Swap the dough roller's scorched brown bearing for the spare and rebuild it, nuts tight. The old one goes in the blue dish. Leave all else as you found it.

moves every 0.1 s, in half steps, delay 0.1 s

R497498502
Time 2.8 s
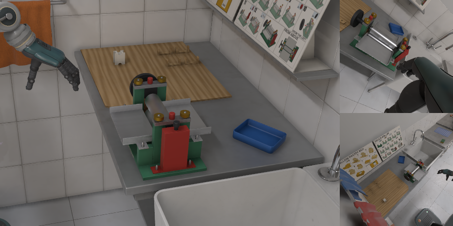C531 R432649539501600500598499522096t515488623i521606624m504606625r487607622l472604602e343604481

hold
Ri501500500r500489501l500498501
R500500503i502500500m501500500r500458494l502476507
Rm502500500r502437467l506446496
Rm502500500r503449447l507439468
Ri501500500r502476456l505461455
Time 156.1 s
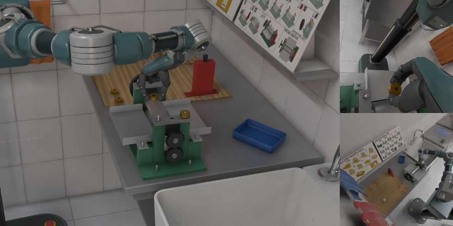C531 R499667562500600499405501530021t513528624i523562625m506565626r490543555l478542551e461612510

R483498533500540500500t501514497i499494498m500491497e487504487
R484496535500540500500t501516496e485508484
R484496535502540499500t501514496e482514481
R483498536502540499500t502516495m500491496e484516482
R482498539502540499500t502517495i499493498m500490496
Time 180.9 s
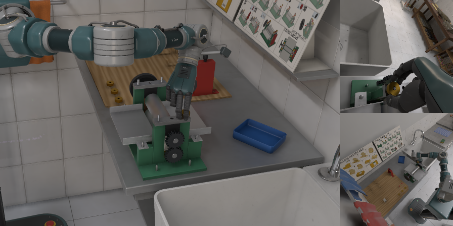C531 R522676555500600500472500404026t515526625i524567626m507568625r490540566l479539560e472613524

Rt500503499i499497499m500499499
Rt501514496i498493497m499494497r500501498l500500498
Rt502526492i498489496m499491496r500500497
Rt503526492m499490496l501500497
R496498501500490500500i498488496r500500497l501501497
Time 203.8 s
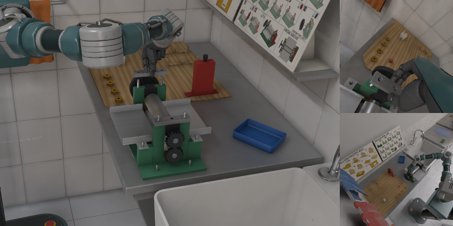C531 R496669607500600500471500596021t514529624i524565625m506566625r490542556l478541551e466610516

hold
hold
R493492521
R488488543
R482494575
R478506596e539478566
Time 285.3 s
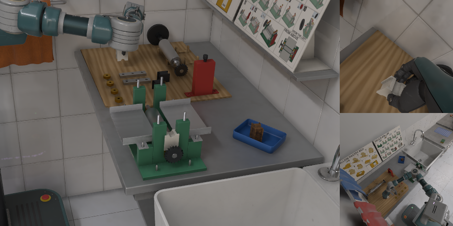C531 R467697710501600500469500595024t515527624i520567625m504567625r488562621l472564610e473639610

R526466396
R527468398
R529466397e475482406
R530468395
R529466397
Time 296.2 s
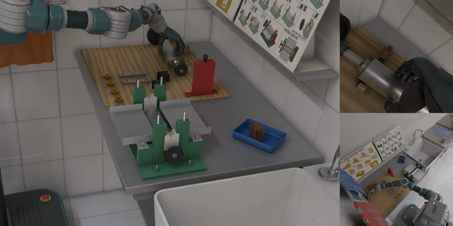C531 R515709740498600507593499536054t515513624i521581625m504582625r487582622l473583609e462646650

Rt500504500i500495500m500495500r500495500l500495500
Rt500504500i500495500m500495500r500495500l500495500
Rt500499500i500495500m500495500r500495500l500495500
Ri501500500m500495500r500495500l500495500
Rt501510499i500496499m500499499r500499500
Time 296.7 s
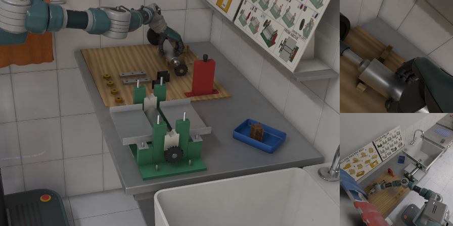C531 R515709739498600507593499536046t515514624i521576626m504575625r487575622l472575609e462646650

Rt502530493i500487497m500495498r500497499
Rt504546484i499477494m500490497r500495499
R497496500t505547481i499475493m501487496r501493499
R497480500t505546481i499473492m501485496l500497500
R500464500t505546481i500472492r501492498
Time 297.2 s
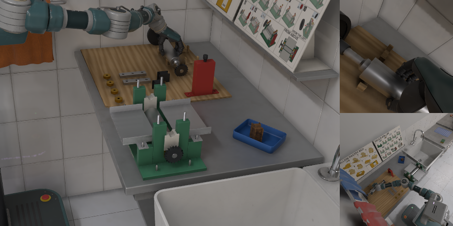C531 R515710739498600507593499536041t515519624i520575625m504575625r488575622l472573609e462646650

R498448501
R496442501l501497500
R496450498
hold
hold
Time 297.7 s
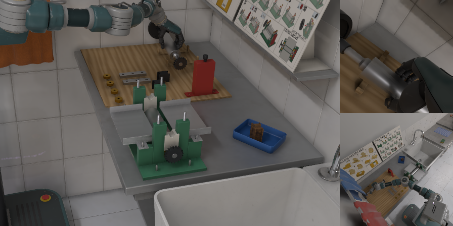C531 R515701740498600507593499536041t517518624i522575625m504574625r488573621l473571609e464642648

R496492498
Rt502547480r500494499
R496488498
hold
hold
hold
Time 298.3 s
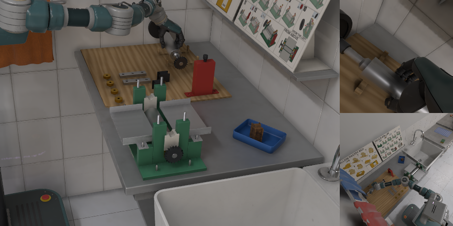C531 R515701740498600507593499536041t517518624i522575625m504574625r488574622l473571609e464642648

R496488498
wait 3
R492480481
R489468460e524482459
R486454430499500498500t501547480r501493498e534474423
R480448409e536472406
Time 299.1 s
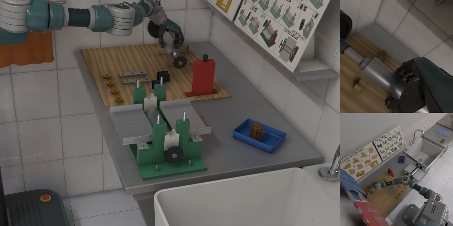C531 R514699737499600507593499536041t517518624i522575625m504574625r488574622l473571609e467640643

R477446396497500500500e531470393
R476444394e523466396
R475444396e515472395
R475442396497498500500e507474398
R475444396e501470403
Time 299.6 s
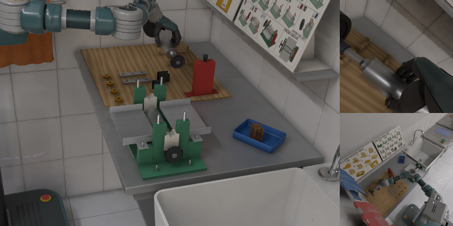C531 R510688711500600506593498536041t516518624i522575625m504574625r488574622l473571609e474633616

R476444397496500501500e494470401
R476446397e485468403
R477442399497498500500e480470402
R476442397497498500500e473476400
R476442397t501547480l502498499e466478405
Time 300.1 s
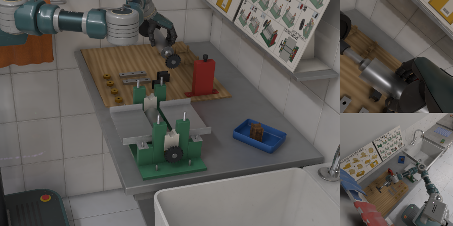C531 R504676685500600504593498537041t516518624i522575625m504574625r488574622l473571609e471626590

R476444397496500501500e461482404
R477446399e455488406
R476446397e446484408
R476452397497498500500l500498500e439488408
R475474393e430504410
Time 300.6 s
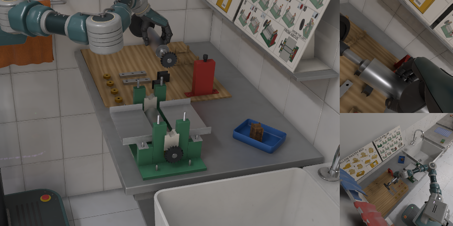C531 R498664658500600502593499537041t515518624i522574625m504574625r488574621l474572609e460622565

R475496393497500500500e422514409
R476514394497500500500e414520412
R477518402e412516426
R481520424497500500500
R486518450
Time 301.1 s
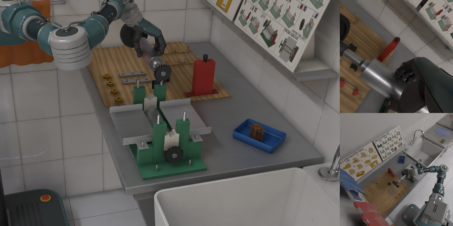C531 R493665630501600500593499538041t515518624i522574625m504574625r488574621l474572609e440625543

R493508478
hold
hold
hold
hold
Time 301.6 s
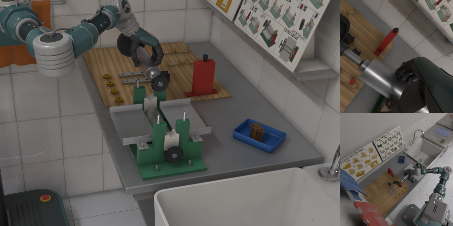C531 R491669623501600500593499538041t515518624i522574625m504574625r488574621l474572609e433627538

hold
B500498500
B500492500
B499482500
B498472500
Rt503548480i498473492r500493499l499498500 B497464499
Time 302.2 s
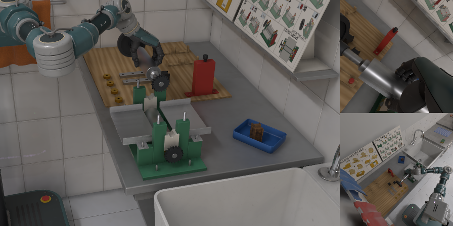C531 R492669621501600499593499538041t515518624i522574625m504574625r488574621l474572609e434627536

B497458499
B497454499
B498453500
B498454500
Rl501497500 B498456500
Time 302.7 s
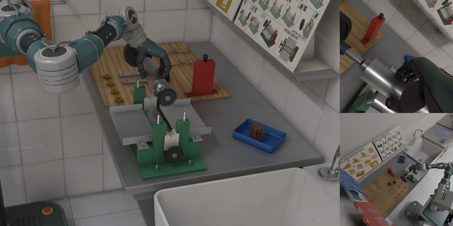C531 R498669599501600500593499537041t515518624i520575625m504574625r488574622l472572609e440627515

B498461500
B498468500
B498476499
B499485500
hold
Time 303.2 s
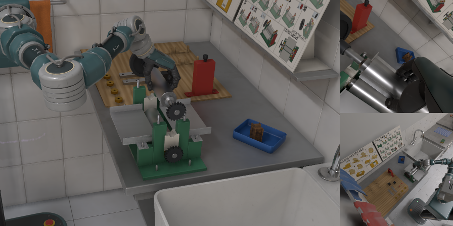C531 R504669581501600500593499537041t515518624i520575625m504574625r488574622l473571609e446627497

hold
hold
hold
hold
hold
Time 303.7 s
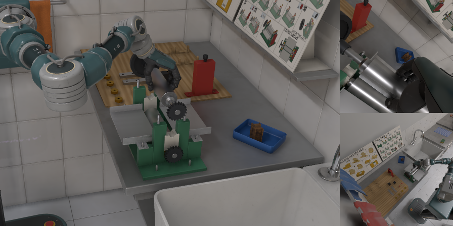C531 R504669581501600499593499538041t516518624i520575625m504574625r488574622l473571609e446627496

hold
hold
R496508505
R496526508t501547480r501492498l500498500
R495540509
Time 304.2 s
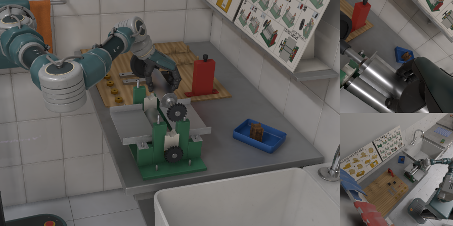C531 R504670580501600500593499537041t516518624i520575625m504574625r488574622l473571609e446627496

R497538510
R496530508
R495522504500500500500
R496516501
R496514501
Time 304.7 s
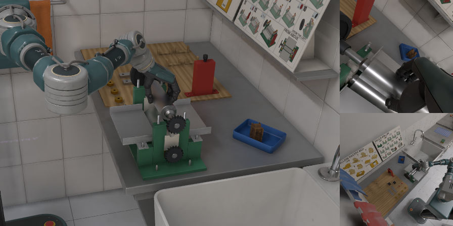C531 R504681582501600499593500538041t515518624i520575625m504574625r488574622l472571609e447629497

R497512502
R497512502
R498512501
R497512502
R497512502
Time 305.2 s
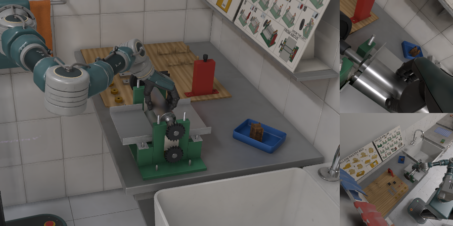C531 R504687582501600499593500538041t515518624i520575625m504574625r488574622l472571609e448630497

R496512501
R496514501
R497512502
R497504502
hold
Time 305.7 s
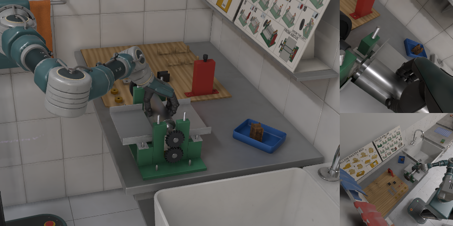C531 R504693582500600499593500538041t515518624i520575625m504574625r488574622l472571609e448631497

hold
hold
R496502501t499526493i500486497m500493498r500496499l500499500
Rt500499500i500499500m500499500r500499500l500500501
Ri500501500m500501500r500501500l500501500
Rt500499500i500502500m500502500r500502500l500502500
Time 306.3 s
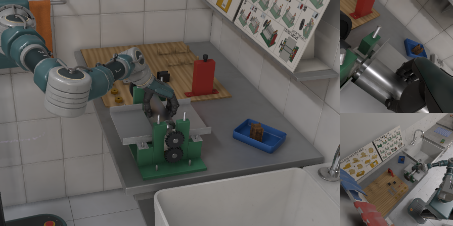C531 R505693582501600499593499538044t515516624i520576625m504575625r487574622l472572610e449631497

Rt500499500i500502500m500502500r500503500l500503499
Rt500498500i500502500m500503500r500503500l500503500
Rt500492500i500508500m500508500r500508500l500509500
Rt500490500i501512500m500512500r500511500l500513500
Rt500493500i501509500m500508500r500508500
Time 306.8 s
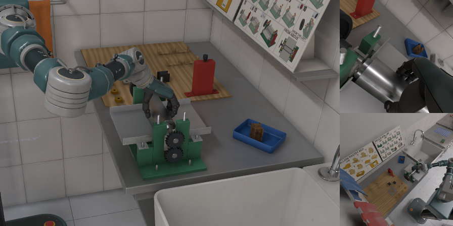C531 R504694582501600499593500538055t515511624i520582626m504581626r487581622l472579610e449631497

R498498501i501503500m500503500
Rt500501500i500498500l500502500
Rt500501500
R498490501l500501500
R498474501
R498452501
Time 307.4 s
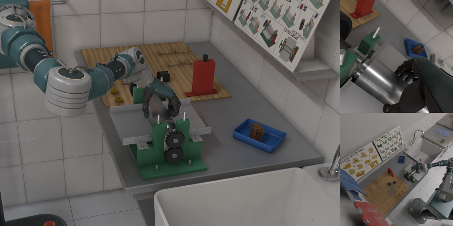C531 R504692582501600499593500538064t515507624i521586626m504587626r487587622l472589609e449631497

R496434501
R496430501
R497442502
R497462502
hold
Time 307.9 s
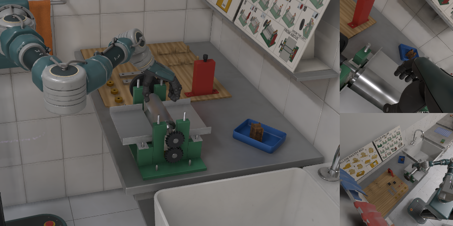C531 R504678582501600500593500538064t515507624i521586626m504587626r487587622l472589609e447629496

R498496501
hold
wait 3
R495500504
hold
R498500504
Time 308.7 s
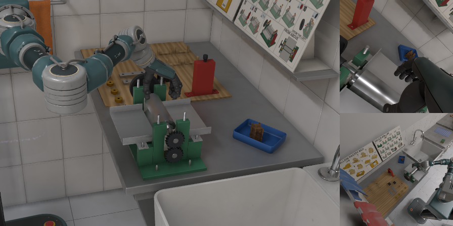C531 R504677582501600499593500538064t515507624i521586626m504587626r487587622l472589609e448629497

hold
hold
hold
Rt500498500i501503500m500501500r500499500
Rt500492501i501509501m501506501r500484496l501492501
Rt500485500i502514500m502513500r501461478l504469497
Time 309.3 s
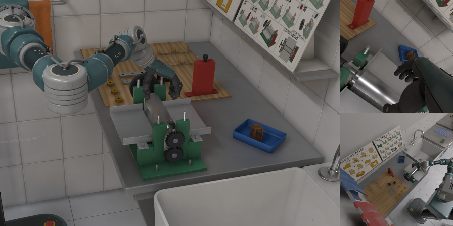C531 R504677582501600499593500538066t515506624i521588626m504587626r487586622l472589609e448629497

Rt500484498i502513499m502517499r502458458l507451475
Rt500489498i502510498m502514499r503472455l505460455
Rr502491470l502483458
Rl500499475
Rl500501493
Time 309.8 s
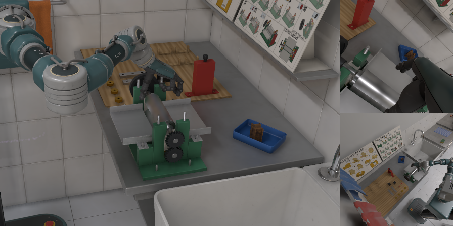C531 R504677582501600499593500538096t515488623i524606624m506606625r490540572l478538565e448629497

R498498504500498500500t500502501i500498501m500497500r500500495l501501496
R496490518500492500500t500508501i500492501m500491500
R498480540500484500500t500512501i500489501m500488500
R500466568500474500500t500513501i500488500m500488500
R502458594500462500500i500489500m500488500
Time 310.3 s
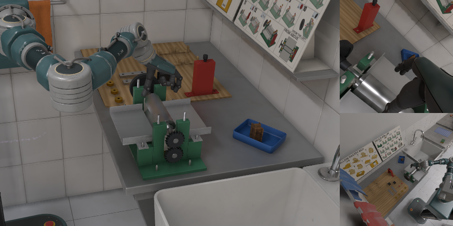C531 R504674587500600499590500545085t515496624i524596626m506596625r490540566l479539559e450628498

R503460614500454500500i500489500m500488500e570472564
R503472624500450500500t500503498i500488500m500488500
R503488627502448499500t500508499i500489500m500488500
R501504631502446499500t500510500i500489500m500489500
R502510633502446499500t500511500i500495500m500495500
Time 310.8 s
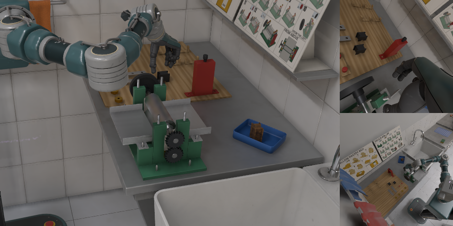C531 R506668618500600499563500578054t515508624i524578626m506578625r490540566l479539559e469624516

R502514633502448499500t500511500i500495500m500496500e559506609
R503528627502450499500t500503499i500497499m500497499e550516610
R503544622502450499500t501517497i499488498m500489497r500501498l500500498e539528609
R501560616501452502500t500502500i500499500m500499500r500501500l500499500e533540614
R502568613500454500500t501509499i500497500m500497500r500500499
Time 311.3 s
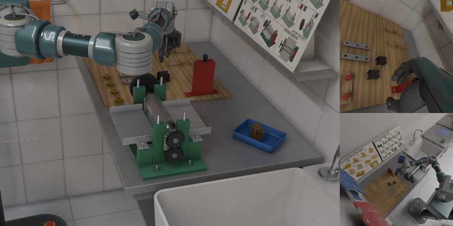C531 R507675651501600499522501598027t515524623i523567624m506567624r490540565l479540558e483626544

R502572613502454499500t500496502i501506501m500505502r500500501l500500501
R503572612502454499500t500497501
R502568607502458499500
R503562599502462499500i500501500
R500550576502470499500
